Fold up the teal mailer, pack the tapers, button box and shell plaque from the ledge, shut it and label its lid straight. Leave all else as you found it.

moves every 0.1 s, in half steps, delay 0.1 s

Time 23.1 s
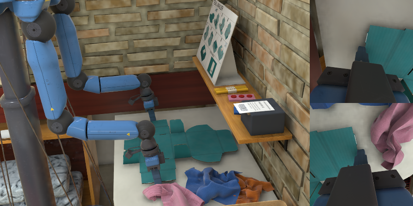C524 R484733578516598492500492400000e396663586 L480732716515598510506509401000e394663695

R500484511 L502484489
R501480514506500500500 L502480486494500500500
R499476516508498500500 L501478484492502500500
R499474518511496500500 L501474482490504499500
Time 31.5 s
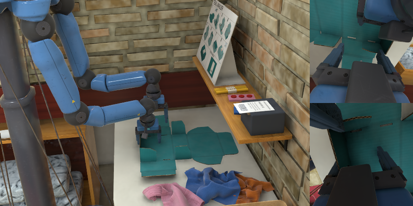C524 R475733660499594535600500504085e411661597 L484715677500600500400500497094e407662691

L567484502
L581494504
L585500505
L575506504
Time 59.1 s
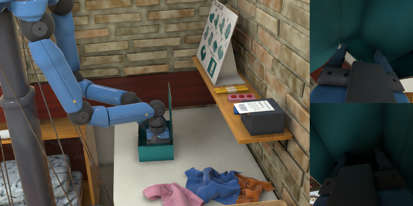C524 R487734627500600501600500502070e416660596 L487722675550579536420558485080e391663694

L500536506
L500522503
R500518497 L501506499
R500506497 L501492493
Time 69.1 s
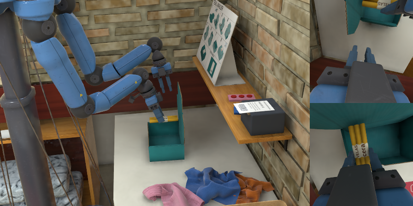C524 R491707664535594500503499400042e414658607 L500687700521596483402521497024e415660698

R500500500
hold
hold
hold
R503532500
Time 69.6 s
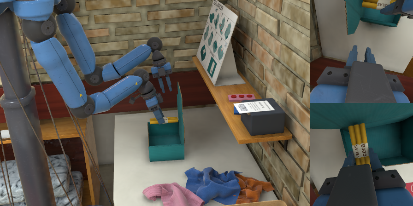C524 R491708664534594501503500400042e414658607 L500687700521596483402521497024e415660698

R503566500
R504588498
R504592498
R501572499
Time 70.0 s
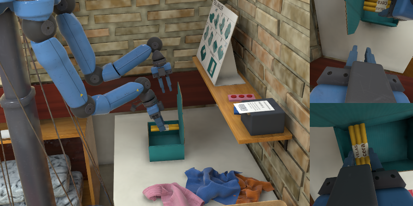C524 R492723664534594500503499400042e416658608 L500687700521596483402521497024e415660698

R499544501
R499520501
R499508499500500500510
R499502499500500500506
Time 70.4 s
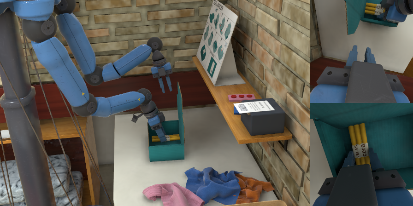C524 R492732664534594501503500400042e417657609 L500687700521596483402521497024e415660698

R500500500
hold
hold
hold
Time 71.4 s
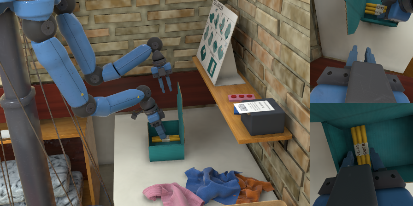C524 R492723664534594501503500400048e415658607 L500687700521596483402521497024e415660698

R493382496500500494500
R490380493500500492500
R490380488500500489500
R492382482499500486500
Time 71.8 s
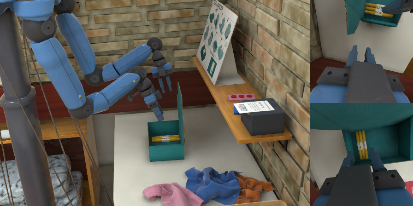C524 R490696663539592502503500400058e412659606 L500687700521596483402521497024e415660698

R496382475499502483500
R503384467499502483500
R511384461499500483500
R518386454498500482500
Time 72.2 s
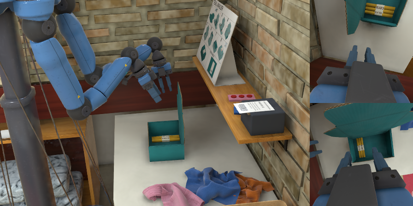C524 R490671657550586502503501400060e412659606 L500687700521596483402521497024e415660698

R532398445498502485500
R547414435500504489500
R565440424500506494500
R576464418499506499500
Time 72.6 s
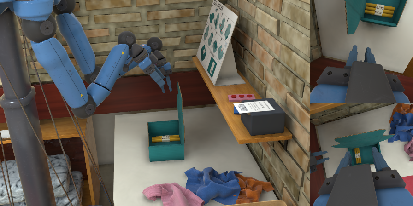C524 R496652646558581501502500400060e417658607 L500687700521596483402521497024e415660698

R582476415499506501500
R583480416500506503500
R583482416500508503500
R583482416500508503500
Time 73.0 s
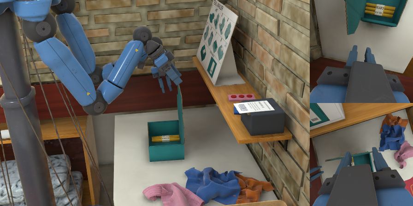C524 R516645626557582499497500400060e433653603 L500687700521596483402521497024e415660698

R585482418499506504500
R588482423499506504500
R595482441500504508500
R603484462500504511500
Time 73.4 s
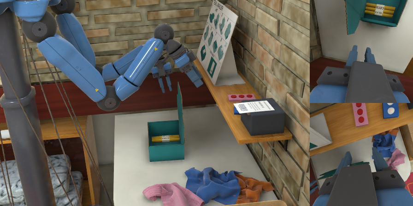C524 R535641608554584496492500400060e449644597 L500687700521596483402521497024e415660698

R607486485501502514500
R606488503502500518500
R587490510502500515500
R560492509500500511500
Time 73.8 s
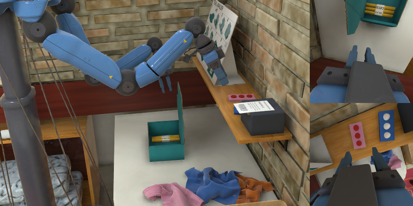C524 R559639605542591496491500400060e467624597 L500687700521596483402521497024e415660698

R530494506
hold
R499498504
hold
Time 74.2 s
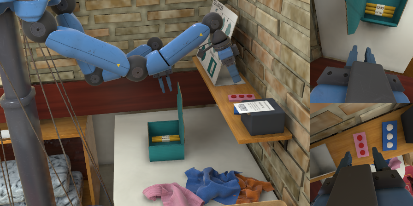C524 R564638606539592496491500400060e471619598 L500687700521596483402521497024e415660698

R500504503
R511520500500498506500
R521540498502496510500
R517554497502496507500
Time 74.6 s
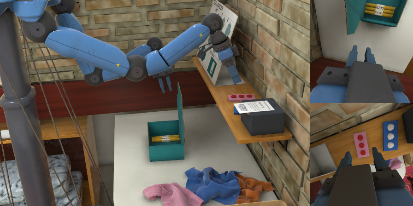C524 R566641606537593497492500400060e472616597 L500687700521596483402521497024e415660698

R506564497
R499560499
R497546500
R499532501
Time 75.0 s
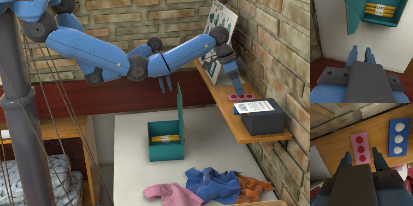C524 R568654605534594498494500400060e470620596 L500687700521596483402521497024e415660698

R500520500
R500510500
hold
hold
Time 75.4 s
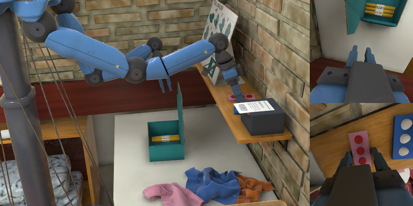C524 R568658606535594498494500400060e470620596 L500687700521596483402521497024e415660698

R499498499500500500486
hold
hold
R499500501
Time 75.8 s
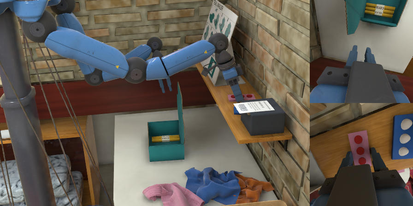C524 R568658605535594498494500400049e470620596 L500687700521596483402521497024e415660698

hold
hold
R500500500500500500496
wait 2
R500476500
R497456500
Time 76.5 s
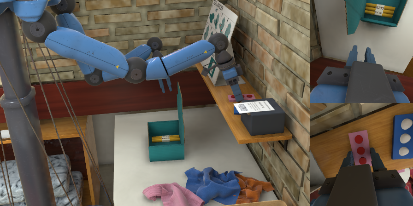C524 R567656606535594498494500400049e470620596 L500687700521596483402521497024e415660698

R492458500
R482474499500500497500
R456480497498500490500
R429484494498500485500
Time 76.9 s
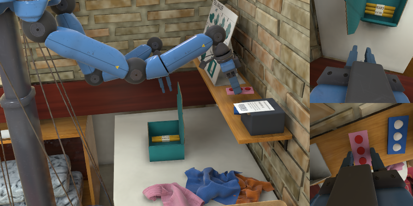C524 R563649605538592497494500400049e467625596 L500687700521596483402521497024e415660698

R406490492499500483500
R392496496498500482500
R387502510498500482500
R388504524498500485500
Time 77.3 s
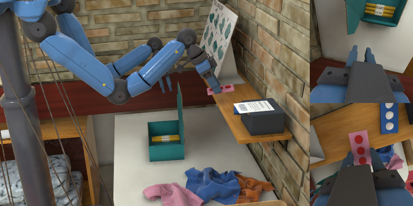C524 R540648605551586497494500400049e447645596 L500687700521596483402521497024e415660698

R395506542500498489500
R402508559500496494500
R408510570498494496500
R409510574500494497500
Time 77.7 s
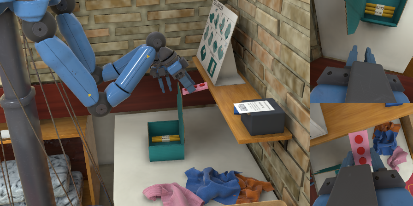C524 R518649617557582498497499400049e429655599 L500687700521596483402521497024e415660698

R409510577501494496500
R409510577
R414516575500496500500
R419528575500494500500
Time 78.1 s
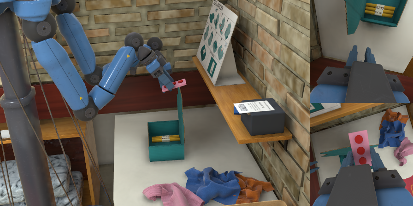C524 R499652633559581499500500400049e416659601 L500687700521596483402521497024e415660698

R437550565500494506500
R458574551500496511500
R483592536501498514500
R499604524501500517500
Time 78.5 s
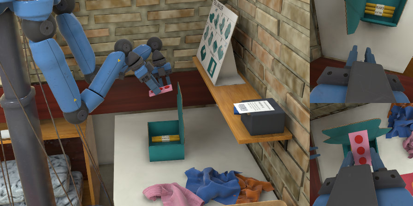C524 R489667645553585501502499400049e408661600 L500687700521596483402521497024e415660698

R506612517501500520500
R509616514501500520500
R509616508501498517500
R507614504501498514500
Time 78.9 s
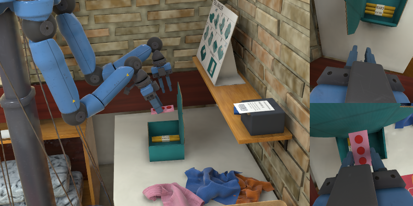C524 R491692648541591500503499400049e408661598 L500687700521596483402521497024e415660698

R506596500500500511500
R506566500500500508500
R503536500
R500512500501500501500
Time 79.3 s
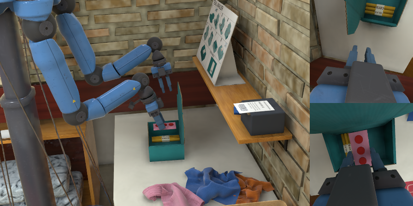C524 R492708648535594500503499400049e409661598 L500687700521596483402521497024e415660698

hold
hold
R501530499
R503566500
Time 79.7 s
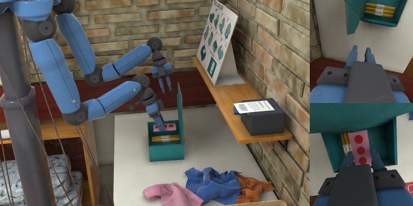C524 R492711648534594501503500400049e409661598 L500687700521596483402521497024e415660698

R503588500
R503592500
R500572500
R497544503
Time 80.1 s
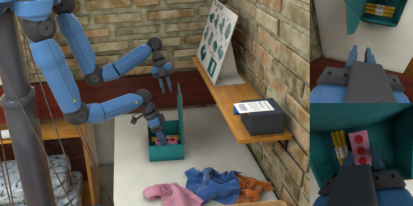C524 R492728648534594500503500400049e409661599 L500687700521596483402521497024e415660698

R498520517
R498506528
R499500521
R500502508500500500510
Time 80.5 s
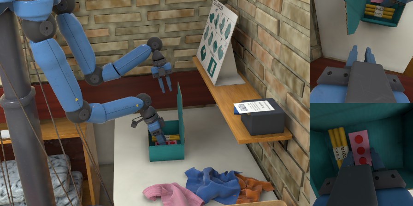C524 R492732652535594501503500400049e412660601 L500687700521596483402521497024e415660698

R501502501500500500507
hold
hold
hold
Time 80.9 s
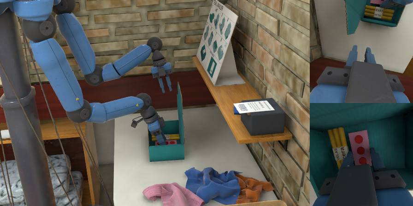C524 R492732652535594501503500400056e412660602 L500687700521596483402521497024e415660698

hold
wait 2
R499468499
R497436500
R496410499
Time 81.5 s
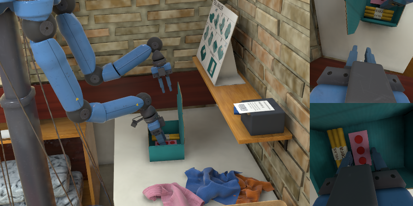C524 R492727652535594501503500400056e411660601 L500687700521596483402521497024e415660698

R494392497499500499509
R493382493500500494500
R491382489500500492500
R491384483498500490500
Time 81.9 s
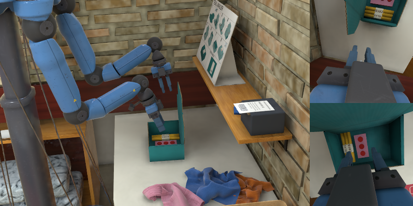C524 R491704651538593501503500400056e408661599 L500687700521596483402521497024e415660698

R491384478500500489500
R496384469501500484500
R503386462499500483500
R508390456499502483500
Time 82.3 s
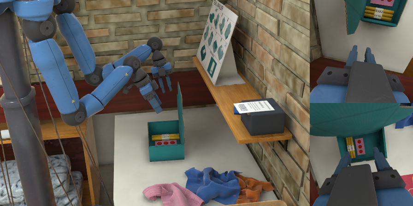C524 R490678645547588502503500400065e407661598 L500687700521596483402521497024e415660698

R515392448499502483500
R525400441499502483500
R536410432499504486500
R549434420498508493500
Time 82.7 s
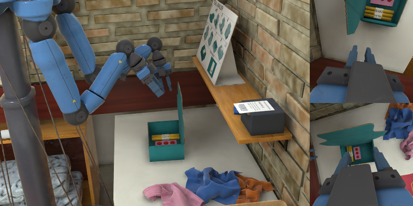C524 R494656633558582501502500400065e412660599 L500687700521596483402521497024e415660698

R563458411499512499500
R570474407500514500500
R571482405500514503500
R571484405500514503500
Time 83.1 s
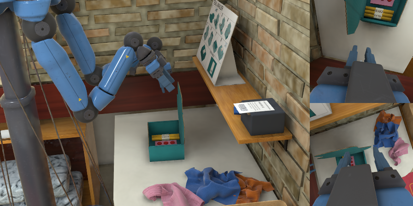C524 R508647614558581496494500400065e424657596 L500687700521596483402521497024e415660698

R572484408499514501500
R572484408499514501500
R573484407500514503500
R574484408500514503500
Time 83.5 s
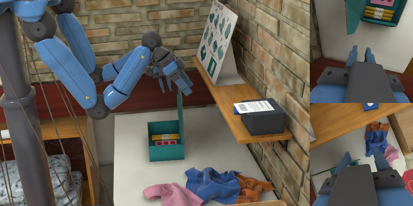C524 R524644593556582491483500401065e438652591 L500687700521596483402521497024e415660698

R579484415500512506500
R590486436502510507500
R600486459503508511500
R606486486503504517500
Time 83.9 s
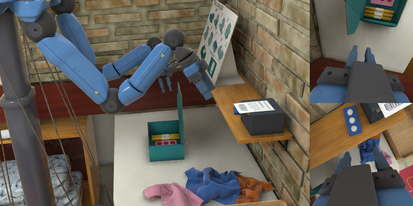C524 R542641577550586487475500403065e454640585 L500687700521596483402521497024e415660698

R604488506503502517500
R585490511503500514500
R560492512503500508500
R531494507502500504500
